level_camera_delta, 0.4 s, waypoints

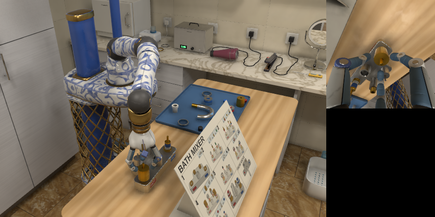R -80 704 795, 0 100 0, -93 0 36, 51, tips 0 -34 146, 29 17 147, -29 17 146. Base. Camera 810, -1 52 86, 100 2 0

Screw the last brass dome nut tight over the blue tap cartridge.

R539450547500475500501t500499500i500500500m500500500 B500500500
